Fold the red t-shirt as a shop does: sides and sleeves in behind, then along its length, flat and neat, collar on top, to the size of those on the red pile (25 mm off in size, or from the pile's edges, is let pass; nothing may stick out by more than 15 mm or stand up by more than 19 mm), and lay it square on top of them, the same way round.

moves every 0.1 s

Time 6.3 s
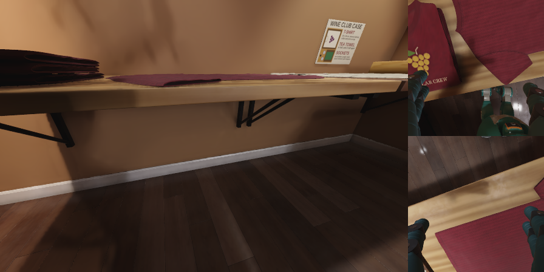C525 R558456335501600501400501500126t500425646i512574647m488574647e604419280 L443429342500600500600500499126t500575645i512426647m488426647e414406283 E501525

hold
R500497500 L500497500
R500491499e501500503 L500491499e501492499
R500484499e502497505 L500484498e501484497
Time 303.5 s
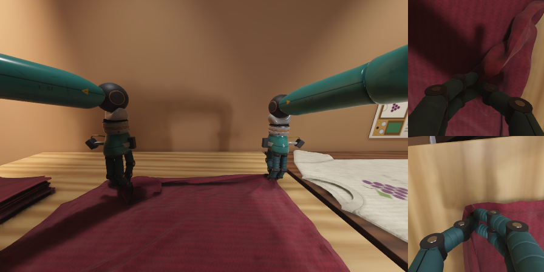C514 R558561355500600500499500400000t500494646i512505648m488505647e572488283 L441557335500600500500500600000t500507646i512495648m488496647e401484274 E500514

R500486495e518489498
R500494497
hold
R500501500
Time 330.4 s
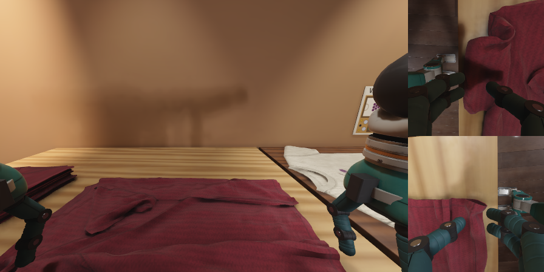C514 R554555282500600500500500400028t500477646i512522647m488522647e620471257 L435555278500600500499500600027t500522644i512477646m488477646e371473246 E500514

L499502499500501500500t500496500i500503500m500503500
L500500499t500504502i500498501m500498501
hold
R500502500 L500502500501500500500
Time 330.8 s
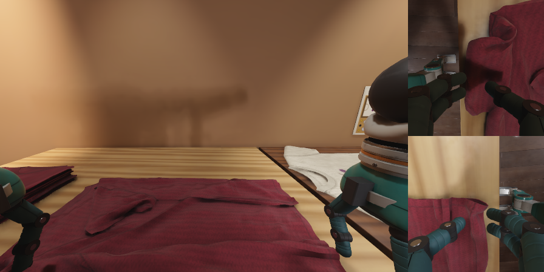C514 R554556282500600500500500400028t500477646i512522647m488522647e620471257 L434555277500600500500500600026t500522645i512479646m488479646e371473246 E500514

R500511500501500500500 L500512499503500500500
R500522499502500499500 L500523497505500500500
R500528499502500499500 L500527497507500500500
R500526500502500500500e497512503 L500525497507500500500
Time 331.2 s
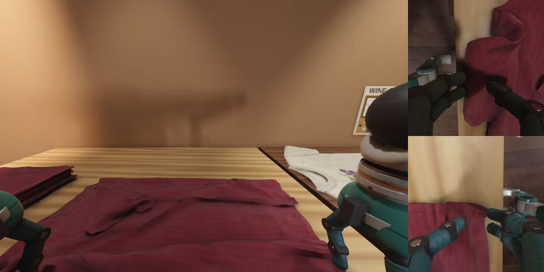C514 R554564282500600502500502400028t500477646i512522647m488522647e619476259 L434563277500600507500493600028t500523645i512478646m488478646e371478245 E500514

R500516500502500500500 L500516498
hold
hold
L501500500501500500500
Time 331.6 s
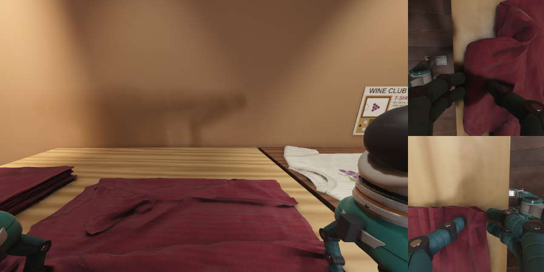C514 R554568282500600504500504400028t500477646i512522647m488522647e618478259 L434568276500600510500490600028t500523645i512478646m488478646e371481245 E500514

hold
Rt500499500
hold
Rt500505500i500495500m500494500 Lt500495500i500504500m500504500
R501500502 L500500502
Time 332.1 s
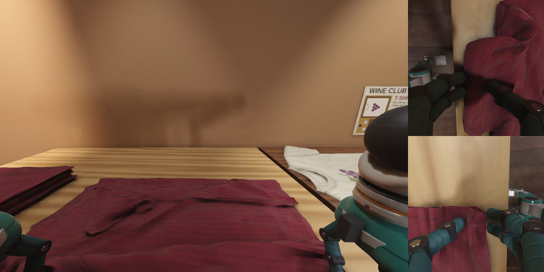C514 R554568282500600504500504400028t500477646i512522647m488522647e618478259 L434568276500599511500489599027t500523645i512478646m488478646e371481245 E500514

R501500503t500505500i500495500 L500500503t500495500
R500500503t500505500i500495500m500494500 L500500503t500495500i500504500m500504500
R499500503t500505500i500495500m500494500 L500500503t500495500i500504500m500504500
R500500503t500505500i500495500m500494500 L500500503t500495500i500504500m500504500
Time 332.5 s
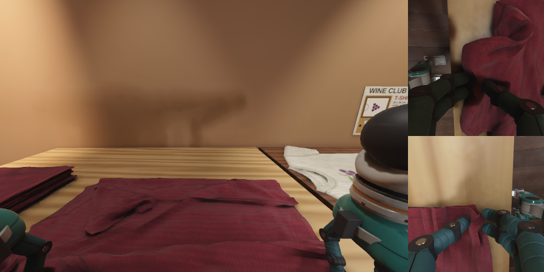C514 R554568284500600504500504400014t500484646i512516647m488515647e618478259 L434568277500599511500489599016t500516645i512483646m488483646e371481245 E500514

R500500503t500505500i500494500m500494500 L500500503t500495500i500504500m500504500
R500500503t500505500i500494500m500494500 L500500503t500495500i500504500m500504500
R500500503t500505500i500494500m500494500 L500500503t500495500i500504500m500504500
R500501503t500505500i500494500m500494500 L500500503t500495500i500504500m500504500
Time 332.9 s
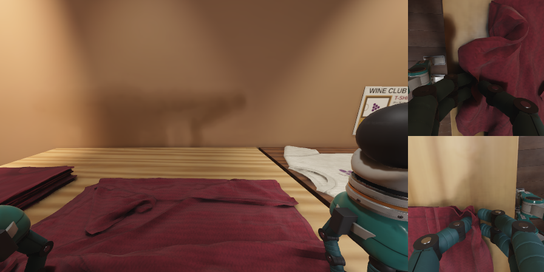C514 R554568285500600504500504400003t500489646i512510647m488508647e618478260 L434568279500599511500489599006t500510646i512487646m488487646e371481246 E500514

R500501502t500506500i500494500m500494500 L500500502t500495500i500504500m500504500
Rt500506499i500493499m500493499 L500500501t500495500i500504500m500504500
Rt500501499i500492499m500492498 Lt500495500i500505500m500505500
Rt500508497i500493497m500492497 Lt500494500i500505500m500505500
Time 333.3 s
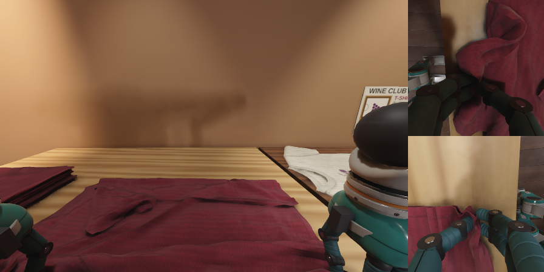C514 R554568285500600504500504400000t500490647i512507648m488507649e618478260 L434568279500599511500489599000t500507646i512490647m488490647e371481246 E500514

Rt500518491i500485493m500484492 Lt500494499i500506500m500506500
Rt500528484i500479488m500478488 Lt500498498i500507499m500507499
Rt500531482i500477487m500475486 Lt500498498i500508499m500508499
Lt500494498i500505498m500505498
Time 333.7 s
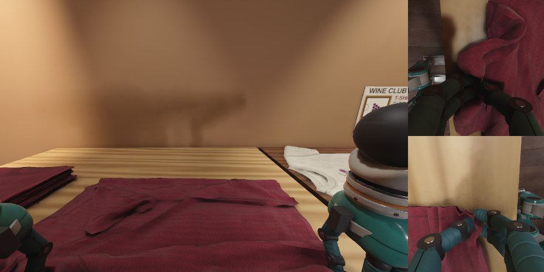C514 R554568286500600504500504400000t500492646i512505647m488505648e618478260 L434568279500599511500489599000t500509647i512493648m488493648e371481246 E500514

R500500500 L500499500t500484493i500510495m500509495
R501496500 L500495501499500500500t500474487i500517491m500516491
R501492500499500500500 L500491501498500500500t500468480i500524487m500524487
R500488500t500528483 L500486502498500500500e500488502
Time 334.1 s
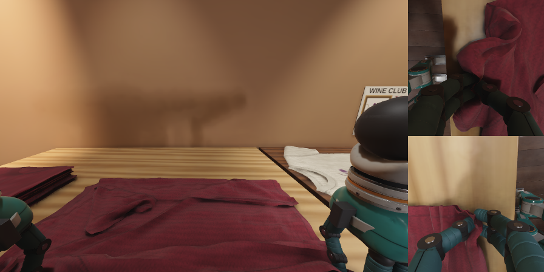C514 R554566285500600503500503400000t500492646i512505647m488505648e618477259 L434565279500600509500491600000t500505647i512493648m488493648e371480246 E500514

R500486500499500501500 L500484502497500500500
R501485499498500501500 L500483501497500500500
R501485499498500500500 L499483501497500500500
R500487500 L500486501497500500500
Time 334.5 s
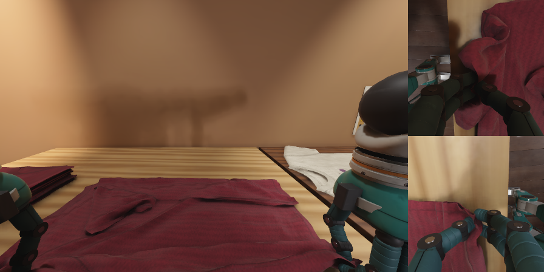C514 R554559285500600501500501400000t500492646i512505647m488505648e619473259 L434557280500600505500495600000t500505647i512493648m488493648e371474246 E500514

R500491500499500500500 L500489501
R500495500 L500494501499500500500
L500499500
hold
hold
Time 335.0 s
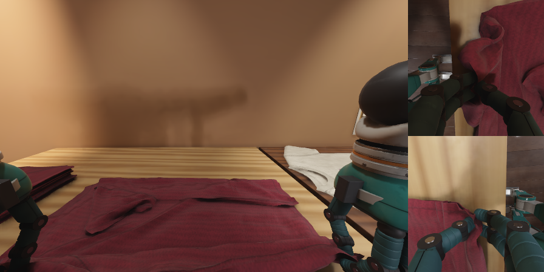C514 R554557285500600500500500400000t500492646i512505647m488505648e619472258 L434555280500600503500497600000t500505647i512493648m488493648e371473246 E500514

hold
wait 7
R500498498 L500495499
R501496496 L500491497
R501493495 L500487496499500500500
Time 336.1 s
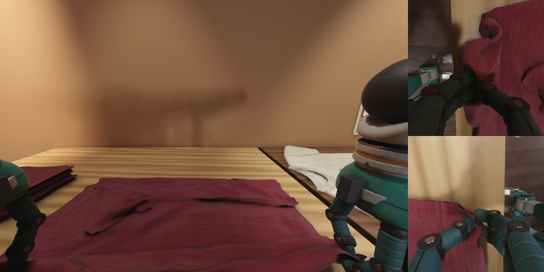C514 R555556284500600500500500400000t500492646i512505647m488505648e620471258 L434553279500600503500497600000t500505647i512493648m488493648e371472246 E500514

R501492495 L501484496498500500500
R501491494 L501481496498500500500
R501490494 L501479497498500500500
R501489494 L501478499
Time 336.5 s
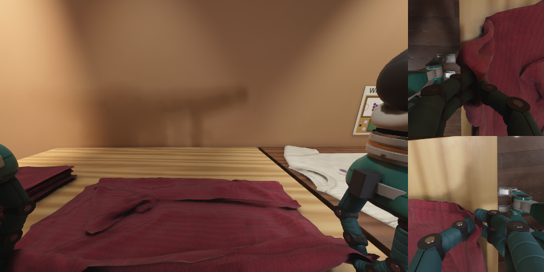C514 R555552282500600500500500400000t500492646i512505647m488505648e621469256 L435545278500600501500499600000t500505647i512493648m488493648e371468244 E500514

R501488494 L501479499
R501489495 L501480500
R501490496 L500482501
R501492497e500492498 L500485502
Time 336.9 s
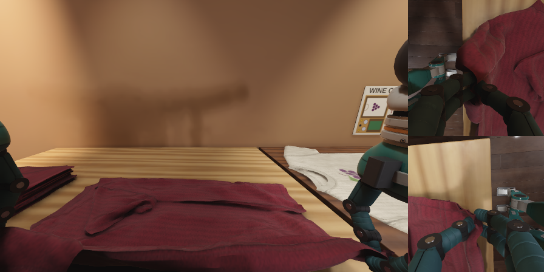C514 R556547280500600500500500400000t500492646i512505647m488505648e622466254 L435536278500600500500500600000t500505647i512493648m488493648e371464243 E500514

R500494498 L501489502
R500497499 L501494501
hold
L500500500
hold
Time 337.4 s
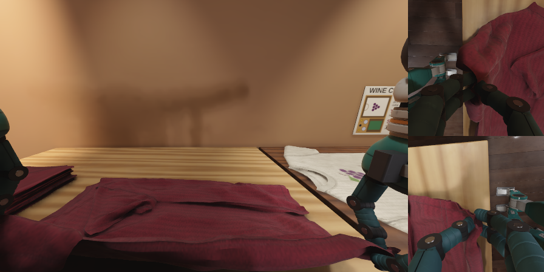C514 R556546279500600500500500400000t500492646i512505647m488505648e623465254 L435533278500600500500500600000t500505647i512493648m488493648e371463243 E500514

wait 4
L500501500
R500502499 L500505501499500500500
R500505497499500500500 L500510503498500500500
R501508495 L500514506498500500500e505505508
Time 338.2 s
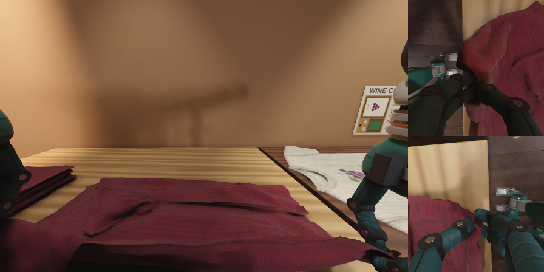C514 R556547278500600499500499400000t500492646i512505647m488505648e622465254 L435536279500600499500501600000t500505647i512493648m488493648e371464244 E500514

R501509496498500500500 L500517508497500500500
R501511496 L501518511497500500500
R501515497498500500500 L500518515496500500500
R501516499496500500500 L500516518496500500500
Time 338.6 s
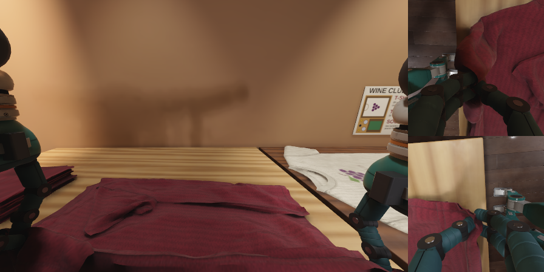C514 R556552277500600497500497400000t500492646i512505647m488505648e622468254 L435543284500600494500506600000t500505647i512493648m488493648e374468249 E500514

R501515502495500500500 L500513520497500500500
R501513503496500500500 L500511522497500500500
R501510504496500500500 L500510523497500500500
R501507506495500500500 L501509523497500500500
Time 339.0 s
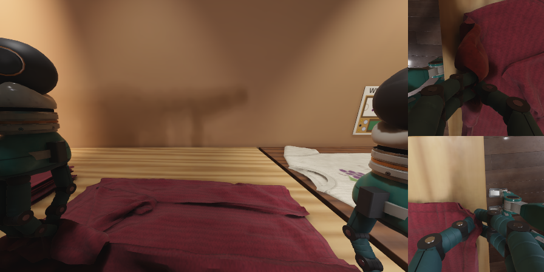C514 R556558278500599490500490401000t500492646i512505647m488505648e621472257 L435549293501599488500512599000t500505647i512493648m488493648e378473255 E500514

R501505507495500500500 L501509523496500500500
R500504509495500500500 L500509523496500501500
R500503511495500500500 L500508523496500501500
R500503511495500500500 L500508523496500500500
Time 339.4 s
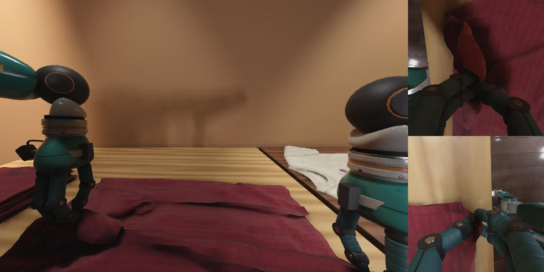C514 R557560281500598482500482402000t500492646i512505647m488505648e618474260 L435552303500598482500518598000t500505647i512493648m488493648e385477262 E500514

R501503510495500500500 L500508523495500500500
R501504509495500500500 L500509523495500500500
R500505508495500500500 L501510523496500500500
R500505507496500501500 L500511520496500500500
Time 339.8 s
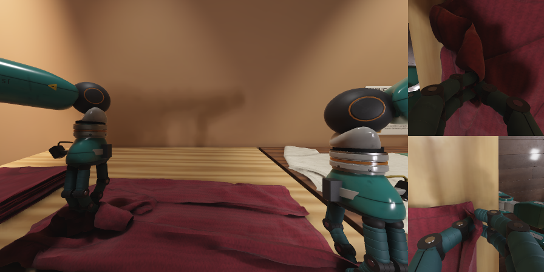C514 R557561285500597474500474403000t500492646i512505647m488505648e615476263 L435556313500597474500526597000t500505647i512492648m488493648e393482269 E500514

R500504506496500500500 L500510517496500500500
R500504505497500500500 L500508514497500501500
R500503504498500500500 L500507511498500501500
L500504506
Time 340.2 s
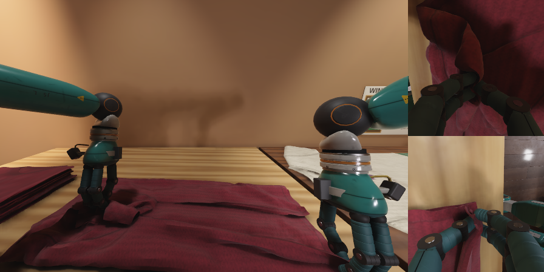C514 R557563288500595470500470405000t500492646i512505647m488505648e613478265 L435560319500595469500531595000t500505647i512492648m488493648e401486274 E500514

R500500501
hold
hold
hold
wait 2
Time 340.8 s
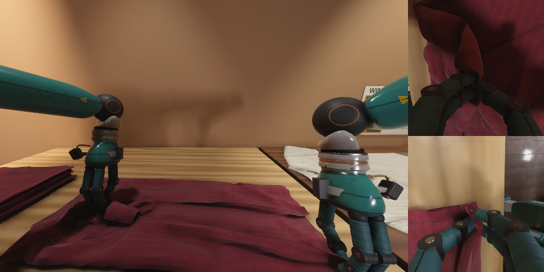C514 R557563288500595470500470405000t500492646i512505647m488505648e613478265 L435560320500595469500531595000t500505647i512492648m488493648e402486274 E500514

R500500500499500500500
hold
hold
R500501500504500500500 L500502501504500500500
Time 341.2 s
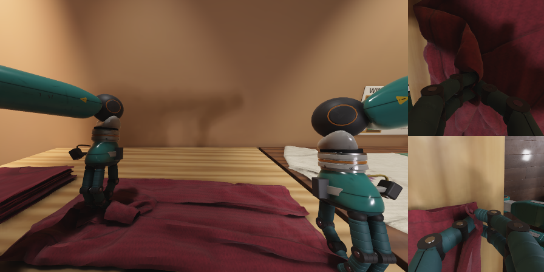C514 R557563288500595469500469405000t500492646i512505647m488505648e612478265 L435560320500595469500531595000t500505647i512492648m488493648e402486274 E500514

R500502499509500500500 L500503500508500500500
R500503499510500500500 L499503500509500500500
R500503499510500500500 L500503500509500499500
R500503500510500500500e506494495 L500504500509500499500
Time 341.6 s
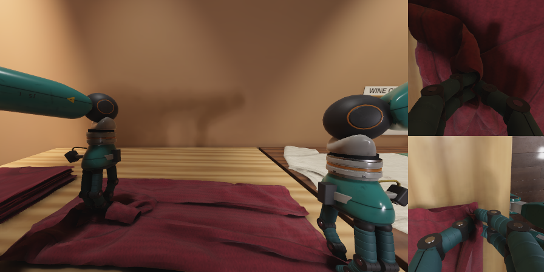C514 R556564288500598482500482402000t500492646i512505647m488505648e615477262 L435562320500598481500519598000t500505647i512492648m488493648e396485271 E500514

R500502500509500500500 L500503500509500500500e489494493
R500501500506500500500
L500499501502500500500
hold
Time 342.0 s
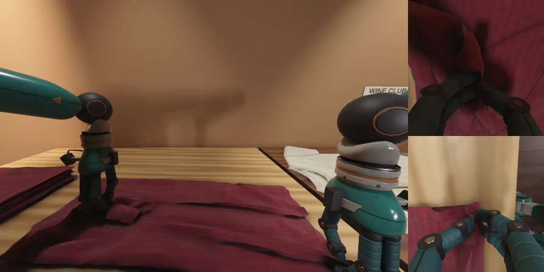C514 R556565288500600491500491400000t500492646i512505647m488505648e617475261 L435563320500599490500510599000t500505647i512493648m488493648e393483269 E500514

hold
hold
hold
R501501501502500500500t500524485i500481489m500480488 L500500501501500500500t500474483i500520489m500520489
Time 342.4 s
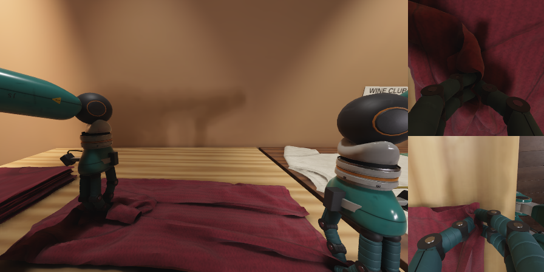C514 R556565288500600492500492400000t500492646i512505647m488505648e617475261 L435563320500599490500510599000t500505647i512492648m488493648e393483269 E500514

R501501502503500500500t500509494i500496495m500495495 L500500502502500500500t500491493i500507495m500506495
R500500502504500500500t500490499i500512499m500513499 L500500502502500500500t500511498i500491498m500491498
R500500503504500500500t500483500i500518499m500519499 L500500502502500500500t500518499i500485499m500485499
R500501503504500500500t500480501i500519500m500520500 L500499503503500500500t500520500i500483500m500483500
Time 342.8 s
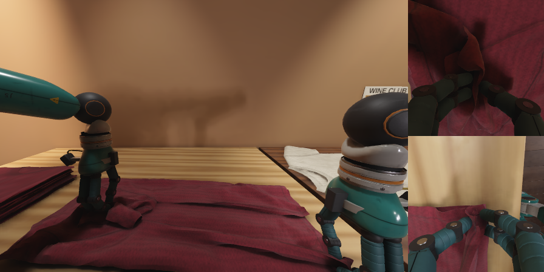C514 R557565289500600497500497400017t500482645i512517646m488516646e618475260 L435563321500600493500507600015t500516645i512484646m488484646e393483269 E500514

R500500503505500500500t500487501i500513501m500513501 L500499503t500513501i500489501m500489501
R500500502505500500500t500496501i500505501m500505501 L500500502502500500500t500505500i500496500m500496500
R500500502504500500500 L500500502502500500500
R500500502504500499500t500501500i500499500m500499500 L500500502503500500500t500499500m500501500
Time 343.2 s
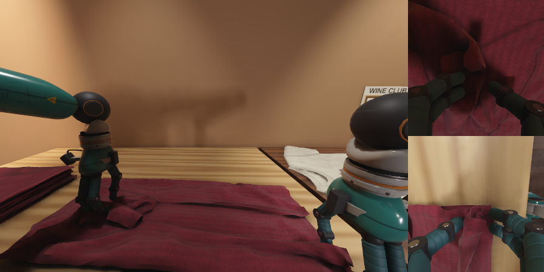C514 R557565291500600504500504400034t500474646i512525647m488525647e619475259 L435563322500600496500504600030t500524645i512477646m488477646e392483268 E500514

R500500503504500499500 L500499503
R500500502504500500500 L500500503502500500500
R500500503504500500500 L501499502502500500500
R500500505 L500496500
